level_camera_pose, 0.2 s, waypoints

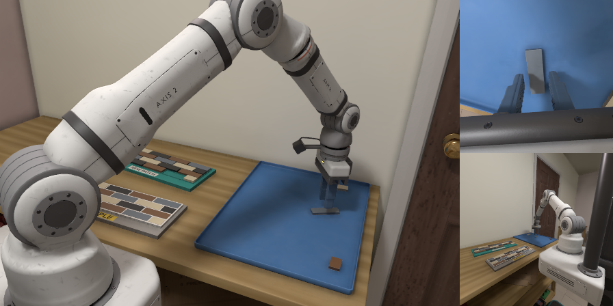R 263 505 835, 0 100 0, -9 0 100, 31. Base. Camera 549, 2 42 91, 100 -4 0
R566626459500600500491500600031 B500500500

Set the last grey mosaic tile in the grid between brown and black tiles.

R566626459500600500490500600031
